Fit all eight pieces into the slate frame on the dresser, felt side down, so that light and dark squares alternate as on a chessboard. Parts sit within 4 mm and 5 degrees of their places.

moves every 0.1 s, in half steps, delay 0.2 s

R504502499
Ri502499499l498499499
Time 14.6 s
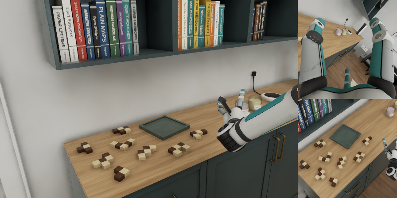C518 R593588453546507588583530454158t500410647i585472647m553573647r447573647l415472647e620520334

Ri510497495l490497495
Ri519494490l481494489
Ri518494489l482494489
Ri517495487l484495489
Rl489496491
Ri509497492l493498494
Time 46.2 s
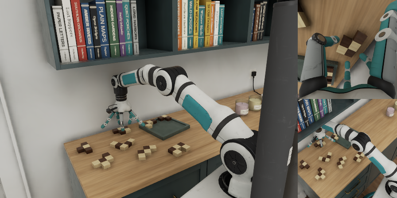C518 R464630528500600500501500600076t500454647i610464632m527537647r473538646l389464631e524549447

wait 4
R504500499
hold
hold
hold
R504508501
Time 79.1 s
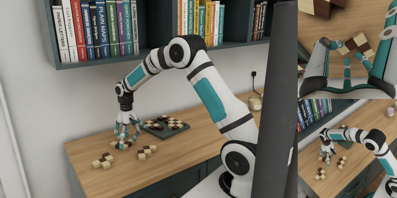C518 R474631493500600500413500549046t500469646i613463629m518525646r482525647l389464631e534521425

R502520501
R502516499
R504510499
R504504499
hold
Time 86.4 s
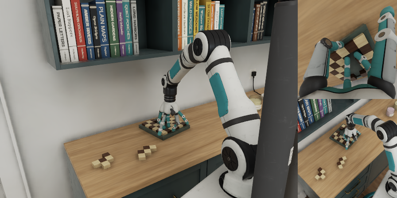C518 R527631516497600497436500577040t500472646i605466636m516523647r484522646l395466636e556518433

R501496498t500498500m501501500r499501500l498499498
R499484498500498500500t500495501m503504500r497504500
R497474495t500492500m505507500r495507500
R488474478500496500500t500492500m505507500r495507500l496499496
R475480459500494500500t500495500
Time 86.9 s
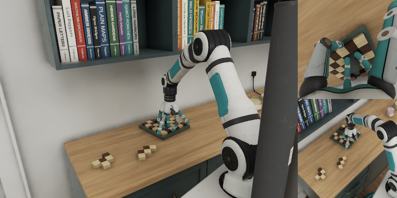C518 R526629516497600497435500576046t500469647i612464630m518525647r482525647l392464633e556517432

R456488435502490499500
R443494418501488498500
R439496411501486498500
R437498411502486499500
R437500411502486499500
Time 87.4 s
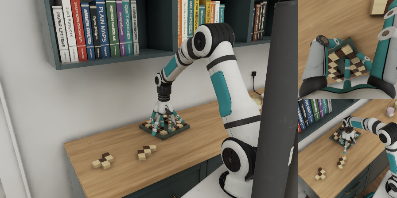C518 R517625503498600498430500571060t500462647i613464630m522531647r478531647l391465633e554512423

R441502412501486498500
R451508426500488500500
R462516444500490500500
R479520466
R492518486
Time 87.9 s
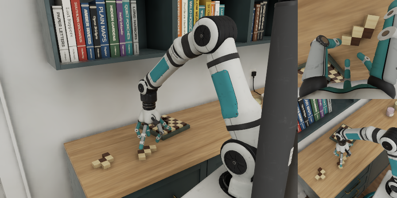C518 R500626480500600500421500562060t500462647i613464630m522531647r478531647l391465633e551508411

R501510496
R502504499
R502500499
hold
hold
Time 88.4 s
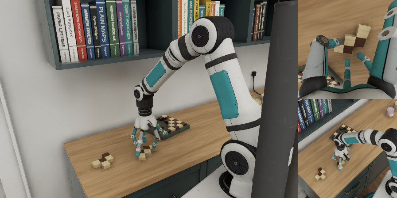C518 R497631475500600500420500560060t500462647i613464630m522531647r478531647l391465633e549508411

hold
hold
R504498501
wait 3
R502508499500498500500t500504500m498497500r503496500
R504518501t500508500m496494500r505493500
R504520501t500510500m494492500r506491500
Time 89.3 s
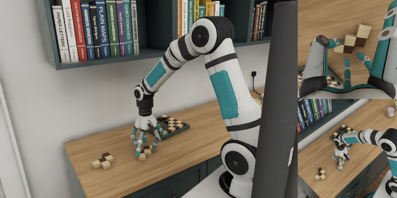C518 R497631475500600500420500560060t500462647i613464630m522531647r478531647l391465633e549509411

R504516499t500511500m493491500r507491500
R502510499t500511500m493490500r507491500
R502504499t500506499m497495499r504495499
Rt500502498m499498498r502497498
Rt500506497i499500501m497496497r503495497l497499498
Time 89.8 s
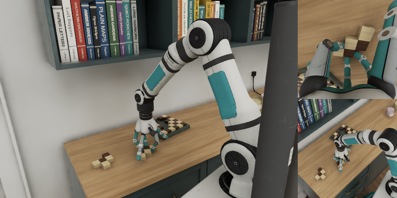C518 R497635475500600500419500559034t500476648i613464630m515521648r485520648l391465633e548510413

Rt500509496i495501504m495494497r505494496l501500501
Rt500507497i493502506m496496498r504495497l504502504
Rl506502505
Ri494502505l506502505
R502496499i494502505l505501504
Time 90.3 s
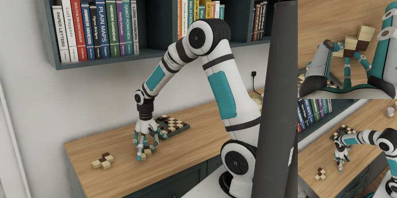C518 R497636475500600500419500559033t500476647i607465634m515520647r486520647l393465634e548510413

R502482499i494502505
R502468501499502502500
R506456507499512502500i499500501l501501501
R513454517500526500500
R521466534499550498500
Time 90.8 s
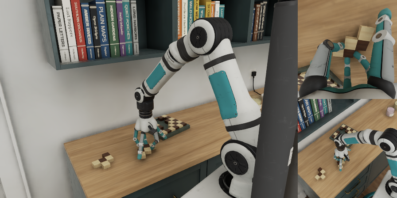C518 R497631476499600500420500561033t500476647i600467640m515520647r486520647l399467639e550508411

R527482547500572500500
R530492552500582500500t500508496m495495497r505494497l501500500
R530496552500582500500t500509496m495494497
R530498552500582500500m494494496r505493496l501500500
R530498552500584500500i500500499l504501503
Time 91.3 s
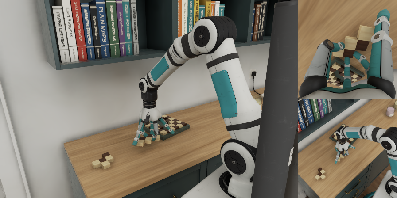C518 R503625487500600500468500595033t500476647i599467640m515521647r486520647l400468640e551509415

R530498552500582500500l506502504
R530498552502582499500m495494497l504501502
R530500552501582498500l499500499
R530498552500582500500l500500499
R530498552500582500500l503501501
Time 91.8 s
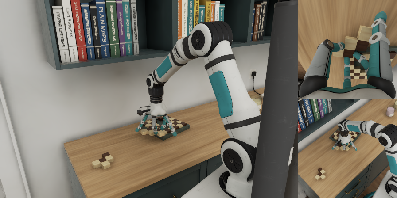C518 R511625500500600500539501592033t500476647i596469643m515520646r485520647l406469643e552512421

R530498552500582500500
R530498552500584500500r506494497l505502502
R530498550502582499500
R526500543502568499500
R520502534500554500500
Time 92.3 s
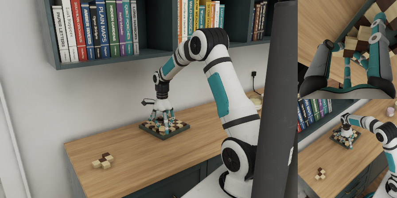C518 R519625516500600499596501529033t500476647i595469643m515521647r486520647l409471644e553518432

R512506522500536500500
R509506512502522499500
R505504505t500507497m495495497r505494497
Rt500506497m496496497r504495497
R499500498
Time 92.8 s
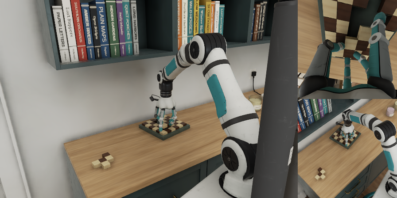C518 R523627524500600499600500490033t500477647i595469643m515521647r486520647l411471644e554521436

Rl499499500
Rm496496498
hold
hold
hold
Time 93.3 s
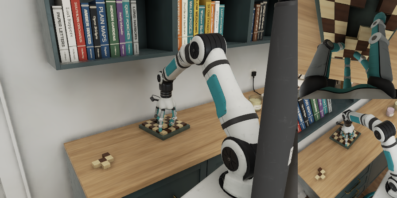C518 R523627524500600500600500490033t500476646i595469643m515521646r486520647l410470644e553521436

hold
hold
R501498498
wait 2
R501500498502502499500
R499504498503504497500
R499506498
R502508499502500499500
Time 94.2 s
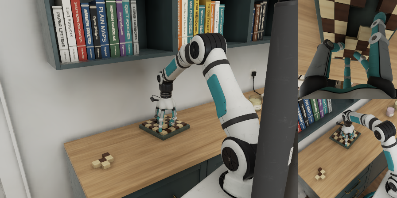C518 R523628523501600501599499489033t500476646i595469643m515521646r486520647l409470644e553521436

R502504499
hold
hold
R501502498
R501504498t500505498i506498496m494495497
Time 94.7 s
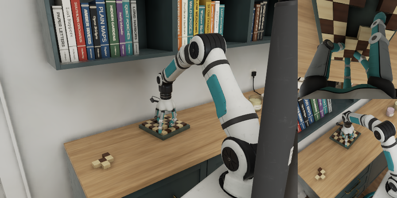C518 R523629524501600502599499489034t500477646i595469643m515521647r486520647l409470644e553521436

hold
R501502498t500506498i505499497m494494497r505494497
Rm494493496r506493496l501501500
Rt500507497i501500499m493492496r506492496
hold
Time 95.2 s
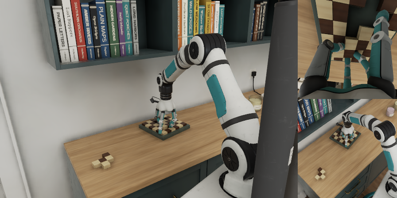C518 R523629524501600502599500489033t500477646i599468640m515522647r486521647l410471645e553521436

hold
R501494496i497501501l500500501
R501488496i496501502
R501484498i495501503m493493496r506493497
R500482500503500497500i495502503l501500500
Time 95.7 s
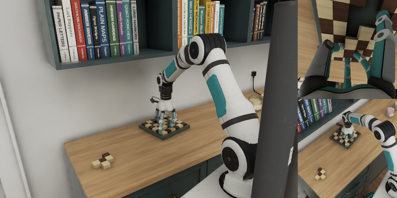C518 R523629523501600501599499489033t500477646i597469641m515521647r486520647l410471645e553521436

R499488498506500492500t500507497m494495496r505495497
R497494497508500490500t500505498i498501501m495496497r505496498
R498500499506500492500i499500500l499500499
R500500500505500495500
R500500500i499500500r505495497
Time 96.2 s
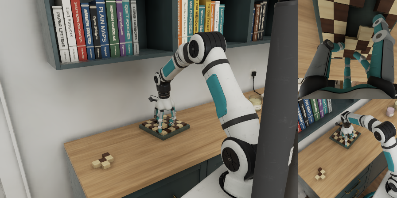C518 R523627523507600506599494489033t500476647i592470644m515521647r486520647l411471645e552520434

hold
R501500498
hold
hold
hold
